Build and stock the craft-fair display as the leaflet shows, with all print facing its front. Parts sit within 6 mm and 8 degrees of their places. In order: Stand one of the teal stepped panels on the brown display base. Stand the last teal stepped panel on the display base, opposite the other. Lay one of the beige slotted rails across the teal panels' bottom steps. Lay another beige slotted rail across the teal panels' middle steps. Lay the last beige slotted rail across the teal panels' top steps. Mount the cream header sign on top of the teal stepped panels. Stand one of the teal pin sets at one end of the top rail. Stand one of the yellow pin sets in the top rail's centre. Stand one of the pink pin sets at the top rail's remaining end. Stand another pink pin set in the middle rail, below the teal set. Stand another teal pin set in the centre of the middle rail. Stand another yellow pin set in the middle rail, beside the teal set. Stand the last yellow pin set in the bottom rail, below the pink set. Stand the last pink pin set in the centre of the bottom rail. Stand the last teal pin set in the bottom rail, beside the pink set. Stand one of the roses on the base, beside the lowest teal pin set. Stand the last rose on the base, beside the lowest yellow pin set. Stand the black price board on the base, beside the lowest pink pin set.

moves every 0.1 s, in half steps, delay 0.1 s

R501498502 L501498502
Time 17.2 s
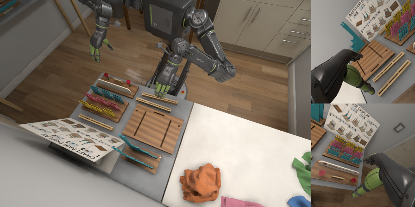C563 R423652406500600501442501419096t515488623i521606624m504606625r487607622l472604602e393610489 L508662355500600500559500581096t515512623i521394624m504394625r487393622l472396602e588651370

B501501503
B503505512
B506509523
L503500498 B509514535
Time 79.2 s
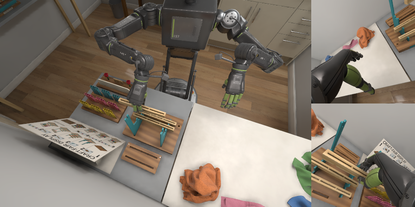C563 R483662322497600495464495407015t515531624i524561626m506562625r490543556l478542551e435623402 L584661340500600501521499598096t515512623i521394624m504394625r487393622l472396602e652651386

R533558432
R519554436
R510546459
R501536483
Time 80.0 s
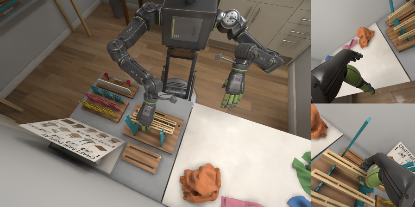C563 R490678307498600495464495407015t515531624i524561626m506562625r490543556l478542551e449631391 L584662340500600501521500598096t515512623i521394624m504394625r487393622l472396602e652651386

hold
hold
R497498502
R495498503
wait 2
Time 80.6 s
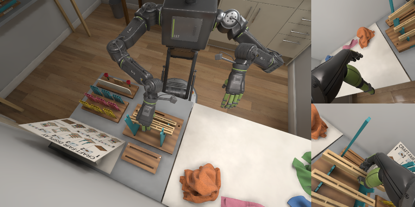C563 R490678306497600495464495407015t515531624i524561626m506562625r490543556l478542551e449631391 L584662340500600501521499598096t515512623i521394624m504394625r487393622l472396602e652651386

hold
R498502501499506498500
R498504501497508499500
R498502501497506499500
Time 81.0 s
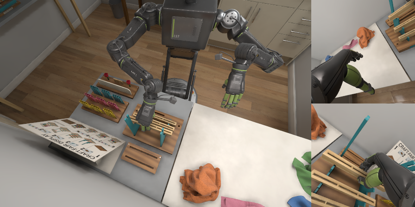C563 R490679306498600495461494408015t515531624i524561626m506562625r490543556l478542551e449631391 L584662340500600501521499598096t515512623i521394624m504394625r487393622l472396602e652651386

hold
hold
R499498503
R499502503
R499506503
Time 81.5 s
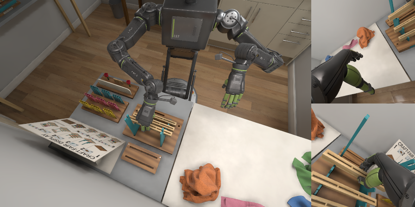C563 R490679306498600494460494409015t515531624i524561626m506562625r490543556l478542551e450632391 L584662340500600501521499598096t515512623i521394624m504394625r487393622l472396602e652651386

R499508503
R499508503
R499508503
R499508503
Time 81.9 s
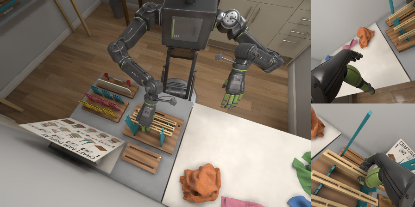C563 R490681306498600494460494409015t515531624i524561626m506562625r490543556l478542551e450633391 L584662340500600501521499598096t515512623i521394624m504394625r487393622l472396602e652651386

R498506504
R498506504e500498500
R499504503
R499500503
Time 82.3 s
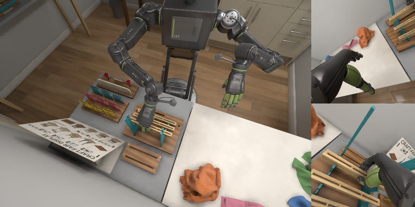C563 R490684306498600494460494409015t515531624i524561626m506562625r490543556l478542551e450634391 L584662340500600501521499598096t515512623i521394624m504394625r487393622l472396602e652651386

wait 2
Rt502508498i499494498
Rt501503499i500498499m500498499
Rt500499500i500501500m500501500
Rt500497500i500503500m500503500
Rt500495500i500505500m500505500
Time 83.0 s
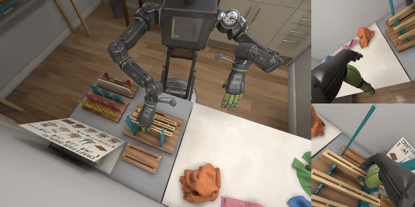C563 R490684306498600494460494409017t515530624i525561626m507562625r490543556l478542551e450634391 L584662340500600501521499598096t515512623i521394624m504394625r487393622l472396602e652651386

Rt500494500i500508500m500507500r500500503l500499504
Rt500497500i499506500m500505500r500499504l500499503
Ri499503500m500502500r500498507l501498506
Rr500499504l500499503
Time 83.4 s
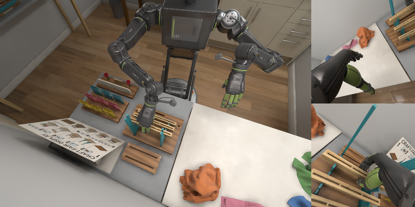C563 R490684306498600494460494409030t515524624i524569626m507569625r490542559l478541554e450634391 L584662340500600501521499598096t515512623i521394624m504394625r487393622l472396602e652651386

Rr500501504
Rr500500502l500500502
Rr500500502
hold
R499494503r500499501l501500502
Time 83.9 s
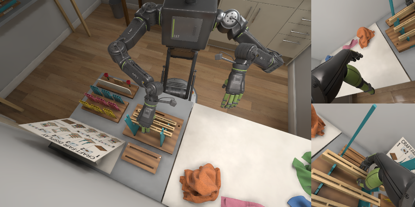C563 R490684306498600494460494409029t515524624i524569626m507569625r490541564l478540557e450634391 L584662340500600501521499598096t515512623i521394624m504394625r487393622l472396602e652651386

R499474503r500499501
R498452504
R496440512r500500501
R491440524t500504500i500496500m500497500
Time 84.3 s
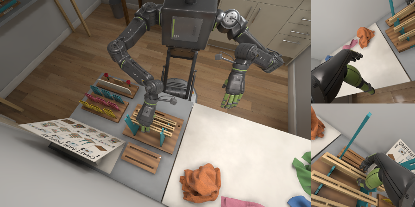C563 R490679306498600494460493409029t515524624i524569626m507569625r490540565l479539559e449631391 L584662340500600501521499598096t515512623i521394624m504394625r487393622l472396602e652651386

R481446552500498500500i500497499m500498499r499500500e458472526
R468452577i500497500m500497500r500499500e439476542
R454466590t500503500i500498500r500500499e432488554
R446482592t500499500i500501500m500501500r501500500e430494565
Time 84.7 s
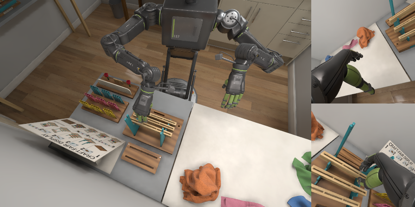C563 R487668314498600493460493408024t515528624i524566625m507567625r490540566l479540559e441626397 L584662340500600501521499598096t515512623i521394624m504394625r487393622l472396602e652651386

R440498589502498499500t500504499i500498499m500499499e429498575
R436510587t500499500i501500500m500499500r500500501
R435516585i500500501
R433522582501498502500m500500501
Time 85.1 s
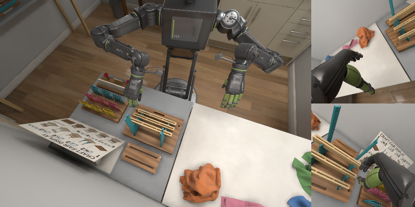C563 R473666336498600493461493408020t515530624i524565625m507565624r491540566l479540559e425625413 L584662340500600501521499598096t515512623i521394624m504394625r487393622l472396602e652652386

R433528577
R433532577
R433534574
R434536572i500500499
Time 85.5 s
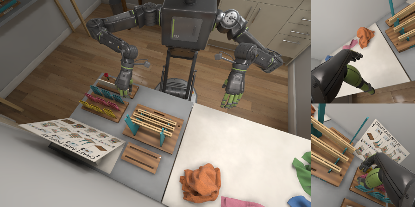C563 R460671351498600493462493408022t515528624i524566626m507565625r490540566l479540559e414629435 L584661340500600501521499598096t515512623i521394624m504394625r487393622l472396602e652652386

R433538570500498500500
R431540571
R433542570
R433542567501498502500
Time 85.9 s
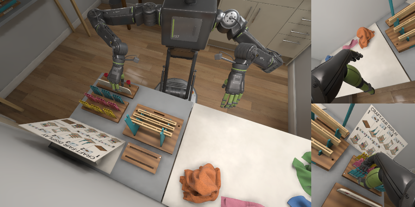C563 R445680367498600493463493407022t515528624i524565625m507565625r490540566l479540559e410629459 L584662340500600501521499598096t515512623i521394624m504394625r487393622l472396602e652652386

R433542567
R436542563
R447534552
R466522535
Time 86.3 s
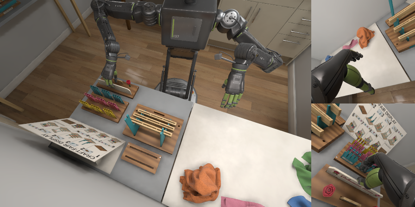C563 R428691383498600494464493407022t515528624i524566625m507565625r490540566l479540559e413625479 L584661340500600501521499598096t515512623i521394624m504394625r487393622l472396602e652652385

R483510518
R496502505
hold
hold
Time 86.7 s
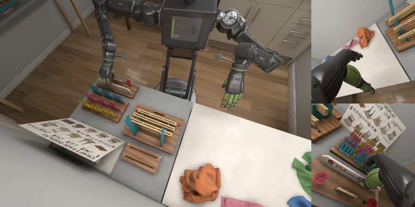C563 R423694388498600494464493407022t515528624i524566625m507565625r490540566l479540559e414623485 L584661340500600501521499598096t515512623i521394624m504394625r487393622l472396602e652652385

hold
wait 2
R504498500
hold
hold
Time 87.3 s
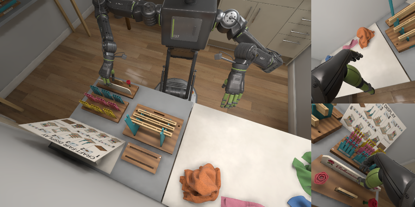C563 R423694388498600494464494407022t515528624i524566625m507565625r490540566l479540559e414624484 L584661340500600501521499598096t515512623i521394624m504394625r487393622l472396602e652652385

hold
R501510502
R501522502
R501528502
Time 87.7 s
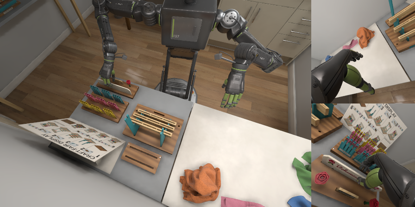C563 R424696388498600494464493407022t515528624i524566625m507565625r490540566l479540559e414624484 L584661340500600500521499598096t515512623i521394624m504394625r487393622l472396602e652652385

R501528502
R501524502
R501520502
R501512502
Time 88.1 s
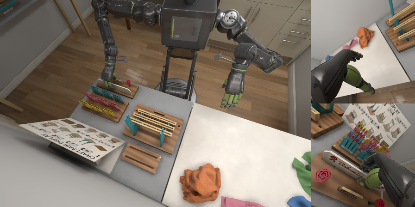C563 R424702388498600494464493407022t515528624i524566625m507565625r490540566l479540559e413625481 L584661340500600501521499598096t515512623i521394624m504394625r487393622l472396602e652652385

hold
hold
Rt500505500i500496500m500495500
hold
Rm500495500
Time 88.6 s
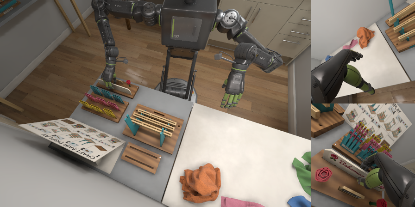C563 R424703388498600494464494407022t515528624i524566625m507565625r490540566l479540559e413625481 L584661340500600501521499598096t515512623i521394624m504394625r487393622l472396602e652652385

Rt500504500i500496500m500495500
Rt500504500i500496500m500495500
Rt500504500i500496500m500494500
Rt500504500i500496500m500494500
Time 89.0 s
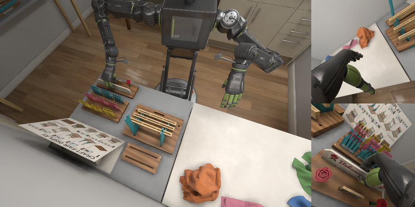C563 R424703388498600494464494407011t515534624i524561625m507559626r490540566l479540559e413625481 L584661340500600501521499598096t515512623i521394624m504394625r487393622l472396602e652652385

Rt500504500i500496500m500494500
Rt500499500i500496500m500500499
Ri500496500
Ri500495500
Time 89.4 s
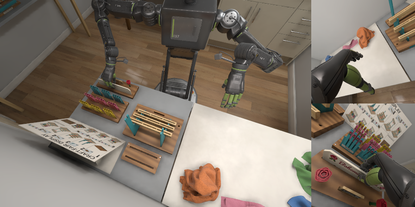C563 R424703388498600494464493407004t515536625i524555625m507554627r490540566l479540559e413625481 L584661340500600501521499598096t515512623i521394624m504394625r487393622l472396602e652652385

Rt500506499i499500500m499496499r500500499
Rt501511497i499499499m499494499r500500497l500500498
hold
Ri499497498r500500497l500500497
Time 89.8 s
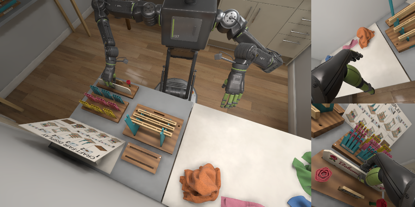C563 R424703388498600494464493407003t515536625i524554626m506554625r490540566l479540559e413625481 L584661340500600501521499598096t515512623i521394624m504394625r487393622l472396602e652652385

Rt501508498r500500497
Rm500494497r500500497l501500498
Ri500497499r500500497l500501498
hold
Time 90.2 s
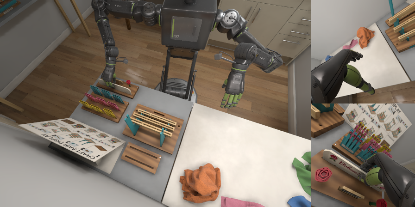C563 R424703388498600494464493407002t515537625i523554625m506554626r490540561l479540556e413625481 L584661340500600501521499598096t515512623i521394624m504394625r487393622l472396602e652652385

R503494501t500508498r500501498l500500498
R503480501l500501498
R502464496
R510450482r499501499
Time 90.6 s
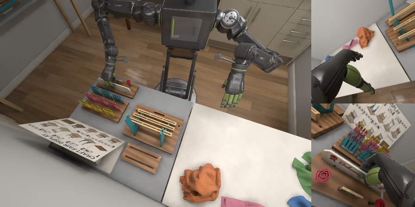C563 R424701388498600494464494407002t515537625i524554625m507553626r490541559l479541553e413625481 L584661340500600501521499598096t515512623i521394624m504394625r487393622l472396602e652652385

R521440466
R529430452
R534424441
R538422436
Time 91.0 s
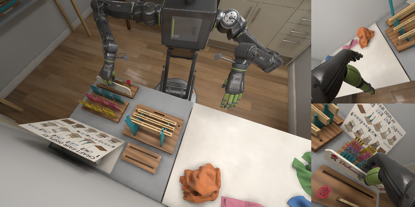C563 R428687379498600494464493407002t515537625i524554625m507553626r490541558l478541553e412626478 L584661340500600500521499598096t515512623i521394624m504394625r487393622l472396602e652652385

R538424436e489508425
R538426436e494498419 Le501500502
R541428437e498492414
R543428436e504492408
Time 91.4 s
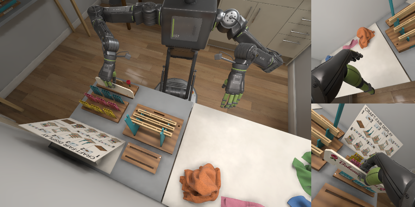C563 R436673366498600494464494407002t515537625i524554625m507553626r490541558l478541553e410627461 L584661340500600500521500598096t515512623i521394624m504394625r487393622l472396602e652651386

R544432435e513486407
R546432434
R549434434
R550436433
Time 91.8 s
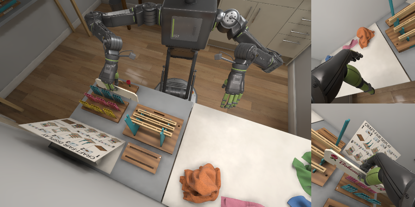C563 R446656350497600494464494407002t515537625i524554625m507553626r490541558l478541553e412624441 L584662340500600501521499598096t515512623i521394624m504394625r487393622l472396602e652651386

R549438432
R551440431i499498500m499494497r500501499
R552442432
R554446431e553466427
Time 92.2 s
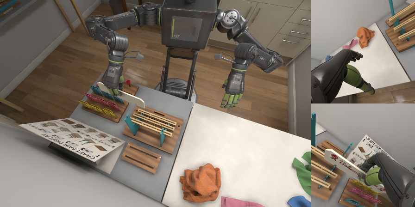C563 R457643334497600494464494407002t515537625i524555625m506553626r490542558l478541553e421619421 L584662340500600501521499598096t515512623i521394624m504394625r487393622l472396602e652651386

R556448430e562462429
R557450429
R557454429
R559460428
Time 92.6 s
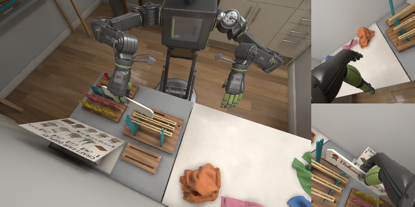C563 R470633318497600494464494407002t515537625i523555626m506553625r490542558l478541553e434611404 L584662340500600501521499598096t515512623i521394624m504394625r487393622l472396602e652651386

R559466428
R560480430
R554496436
R534514460
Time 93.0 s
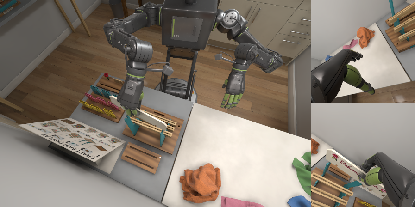C563 R482627303497600494464494407002t515537625i523555626m506553625r490542558l478541553e454606391 L584662340500600501521499598096t515512623i521394624m504394625r487393622l472396602e652651386

R511524484
R496518498
hold
hold
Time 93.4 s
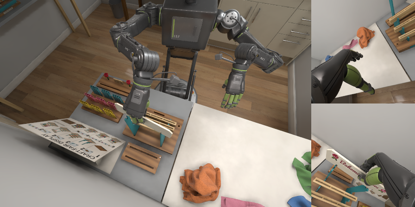C563 R487631297497600494464493407002t515537625i523555626m506553625r490542558l478541553e461607388 L584662340500600501521499598096t515512623i521394624m504394625r487393622l472396602e652651386

hold
hold
hold
R496500505
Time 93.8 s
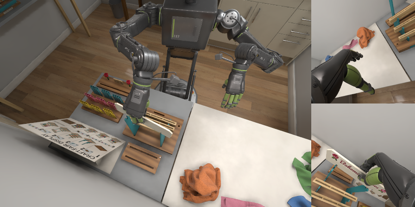C563 R487631297497600494464493407002t515537625i523555626m506553625r490542558l478541553e461607388 L584662340500600501521499598096t515512623i521394624m504394625r487393622l472396602e652651386

R494500506t499507497
R494498506
hold
hold
